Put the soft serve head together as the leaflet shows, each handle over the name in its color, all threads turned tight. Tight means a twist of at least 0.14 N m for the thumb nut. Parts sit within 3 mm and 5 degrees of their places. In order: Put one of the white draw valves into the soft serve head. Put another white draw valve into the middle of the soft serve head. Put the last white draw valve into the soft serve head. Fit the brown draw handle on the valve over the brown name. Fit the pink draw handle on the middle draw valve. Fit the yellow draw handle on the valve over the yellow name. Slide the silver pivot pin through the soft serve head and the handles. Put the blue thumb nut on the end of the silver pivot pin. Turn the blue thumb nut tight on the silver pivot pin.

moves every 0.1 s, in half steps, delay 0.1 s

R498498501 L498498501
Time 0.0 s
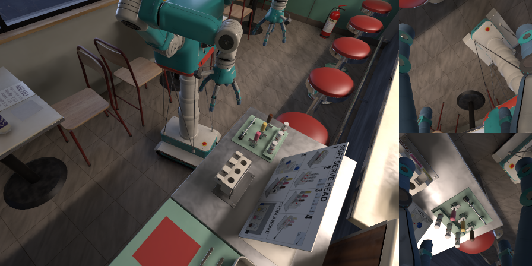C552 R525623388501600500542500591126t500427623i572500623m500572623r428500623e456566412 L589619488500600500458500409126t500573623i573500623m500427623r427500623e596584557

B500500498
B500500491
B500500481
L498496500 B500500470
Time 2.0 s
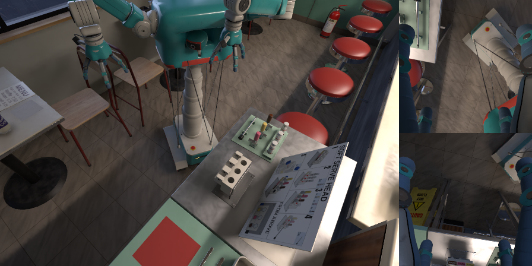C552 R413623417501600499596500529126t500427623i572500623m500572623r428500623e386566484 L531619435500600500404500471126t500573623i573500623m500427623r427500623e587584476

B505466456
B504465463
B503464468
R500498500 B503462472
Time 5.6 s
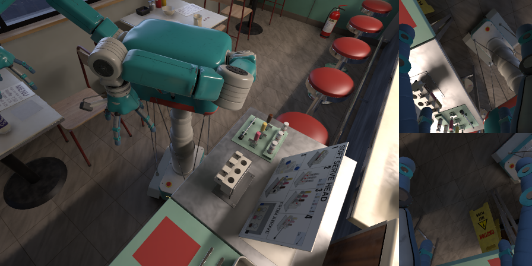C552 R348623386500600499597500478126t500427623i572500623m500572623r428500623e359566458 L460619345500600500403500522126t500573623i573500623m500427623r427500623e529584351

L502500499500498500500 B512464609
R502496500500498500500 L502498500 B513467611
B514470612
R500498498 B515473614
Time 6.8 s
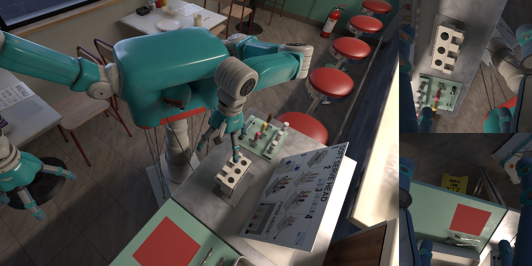C552 R418623293500600500588500548126t500427623i572500623m500572623r428500623e378566354 L529619336500600500412500452126t500573623i573500623m500427623r427500623e576584387

R500498502 B515499568
R500498502 B514501559
B512502550
R498498501500502500500 L498498500500502500500 B510504538
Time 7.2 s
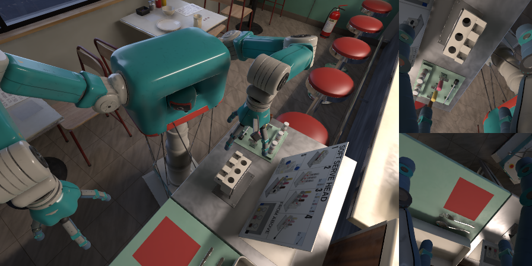C552 R442623280500600500578500562126t500427623i572500623m500572623r428500623e393566333 L545619340500600500422500438126t500573623i573500623m500427623r427500623e583584398

B508505528
B506506517
R497496503 B504507508
R493496504 L495496503
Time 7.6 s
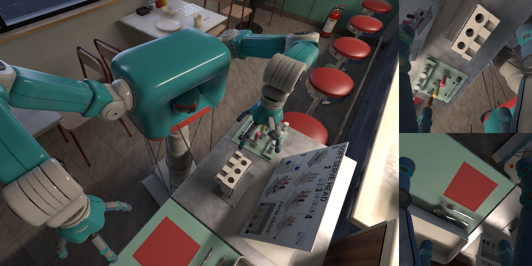C552 R452623275500600500575500566126t500427623i572500623m500572623r428500623e399566326 L551620341500600500425500434126t500573623i573500623m500427623r427500623e585584402

hold
hold
L500498500
hold
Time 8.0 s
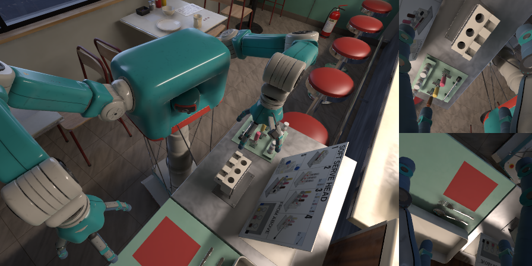C552 R452623275500600500575500566126t500427623i572500623m500572623r428500623e399566325 L551620341500600500425500434126t500573623i573500623m500427623r427500623e585584402

hold
hold
hold
hold
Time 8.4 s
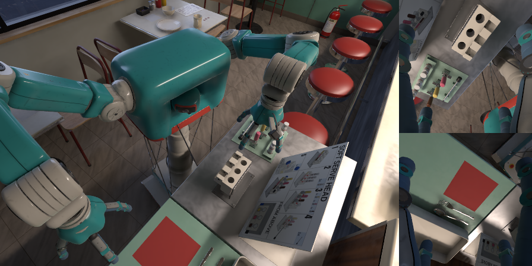C552 R452623275500600500575500566126t500427623i572500623m500572623r428500623e399566325 L551619341500600500425500434126t500573623i573500623m500427623r427500623e585584402

L511514513500492500500t500496500i496500500m500504500r504500500e517498515 B500500500
L527532525500482500500t500488500i488500500m500512500r512500500e534496531
L546554540500470500500t500488500i488500500m500512500r512500500e552508546
L557570551500460500500t500490500i489500500m500511500r511500500
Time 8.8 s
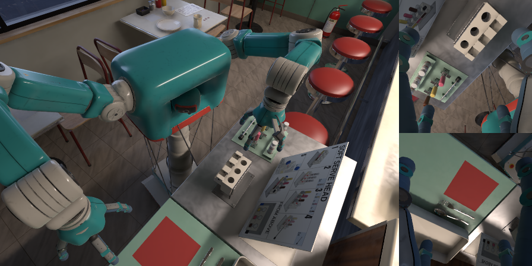C552 R452623275500600500575500566126t500427623i572500623m500572623r428500623e399566325 L557626346500600500434500425112t500563623i563500624m500437624r437500624e592585407

L564578559500456500500t500493500i489500500m500511500r511500500
L568582560500454500500t500495500i489500500m500511500r511500500
L566582560500454500500t500495500i489500500m500511500r511500500
L566582560500454500500t500495500i489500500m500511500r511500500e554548567
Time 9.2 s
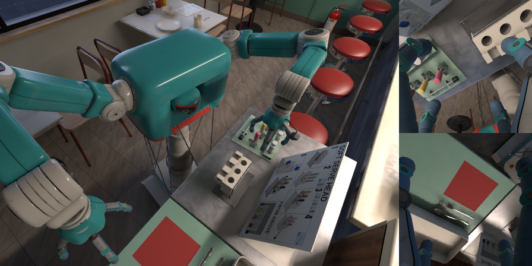C552 R452623275500600500575500566126t500427623i572500623m500572623r428500623e399566325 L570644358500600500463500407093t500555624i551500623m500449623r449500623e606592421

L564580559500454500500t500493500i489500500m500511500r511500500
L564580557500456500500t500492500i496500500m500504500r504500500
L559574552500462500500t500491500i495500500m500505500r505500500
L552566548500470500500t500491500
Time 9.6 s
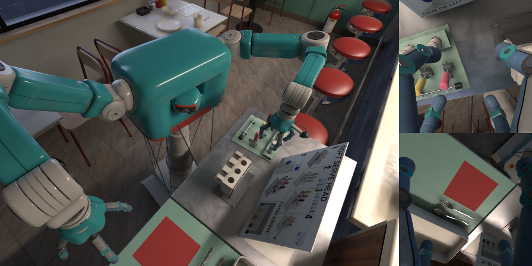C552 R452623275500600500575500566126t500427623i572500623m500572623r428500623e399566325 L584662371500600500494500400076t500547624i543500624m500457624r457500624e614602436

L545556542500478500500t500501500i494500499m500506499r506500499
L538548536500482500500t500489498i479500495m500521495r521500495
L530538528500488500500t500496499i495500499m500505499r505500499
L523530522500492500500t500484497i485500496m500515496r515500496
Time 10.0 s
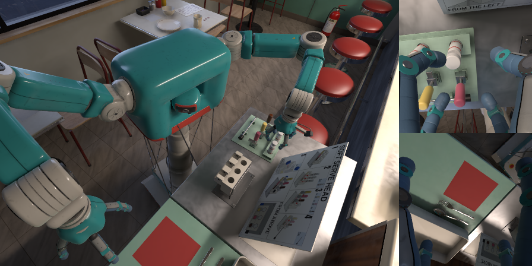C552 R452623275500600500575500566126t500427623i572500623m500572623r428500623e399566325 L593673378500600500508500400054t500538623i530500621m500470621r470500621e617607445

L517520515500494500500t500502501i510500502m500490502r490500502
L510510509t500503501
L505504505500498498500
hold
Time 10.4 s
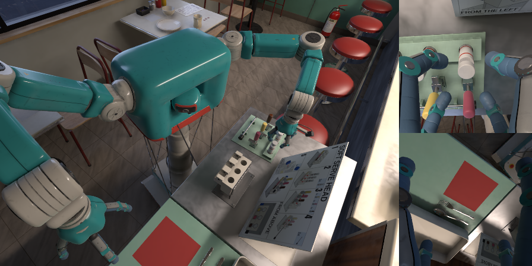C552 R452623275500600500575500566126t500427623i572500623m500572623r428500623e399566325 L595677381500600500511500401062t500539623i537500623m500463623r463500623e618608447

L498498500500500500500
L498496500
hold
hold
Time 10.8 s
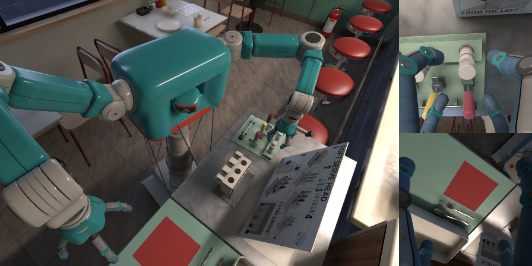C552 R452623275500600500575500566126t500427623i572500623m500572623r428500623e399566325 L595677381500600500511500401065t500539623i539500623m500461623r461500623e618608447

hold
hold
L498496501
L498494501
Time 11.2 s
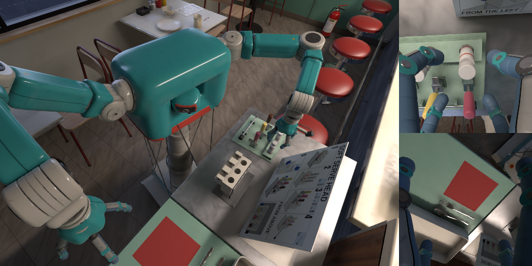C552 R452623275500600500575500566126t500427623i572500623m500572623r428500623e399566325 L595677381500600500511500401065t500539623i539500623m500461623r461500623e618608447

hold
hold
L500498502
L500502502t500496500i496500500m500504500r504500500
L494514507t500488500i488500500m500512500r512500500
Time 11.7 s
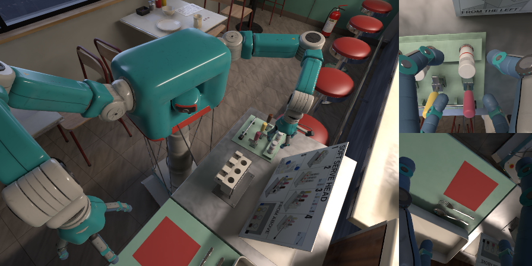C552 R452623275500600500575500566126t500427623i572500623m500572623r428500623e399566325 L595676381500600500511500401065t500539623i539500623m500461623r461500623e618608447

L491528510t500488500
L494534509t500487500i488500500m500512500r512500500
L497532503t500487500i488500500m500512500r512500500
L498520501t500487500i488500500m500512500r512500500
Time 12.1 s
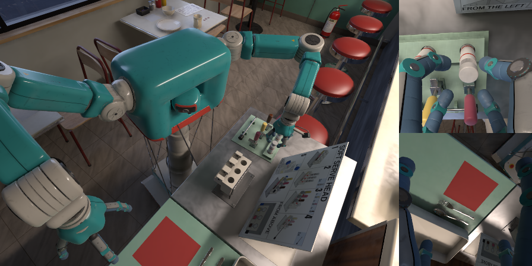C552 R452623275500600500575500566126t500427623i572500623m500572623r428500623e399566325 L594682382500600500511500401039t500526623i527500623m500473623r473500623e618612447

L500508500t500494500i488500500m500512500r512500500
L500502502t500494500i494500500m500506500r506500500
Lt500499499i497500499m500501499
Lt500488494i487500492m500514492r514500492
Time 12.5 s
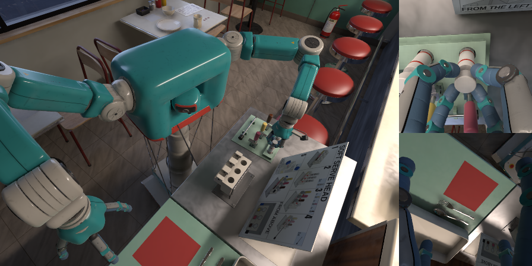C552 R452623275500600500575500566126t500427623i572500623m500572623r428500623e399566325 L594685382500600500511500401021t500517624i517500624m500482624r482500624e618612447

Lt500481488i475500484m500526483r526500483
Lt500484491i480500488m500522487r522500487
L500492500t500486492i482500490
L498472500t500485491i480500488m500524486r523500486
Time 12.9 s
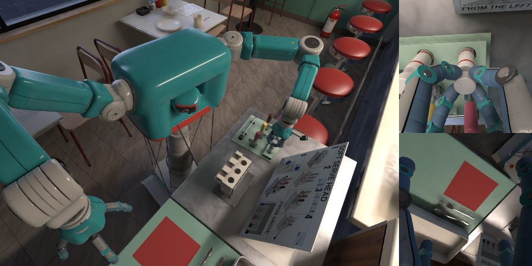C552 R452623275500600500575500566126t500427623i572500623m500572623r428500623e399566325 L594685382500600500511500401018t500514622i515500622m500483622r483500623e618612447

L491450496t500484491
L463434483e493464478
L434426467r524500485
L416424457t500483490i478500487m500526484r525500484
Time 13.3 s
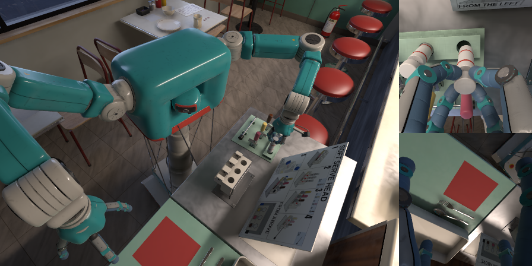C552 R452623275500600500575500566126t500427623i572500623m500572623r428500623e399566325 L589674379500600500511500401018t500514622i515500622m500483622r483500623e617606442

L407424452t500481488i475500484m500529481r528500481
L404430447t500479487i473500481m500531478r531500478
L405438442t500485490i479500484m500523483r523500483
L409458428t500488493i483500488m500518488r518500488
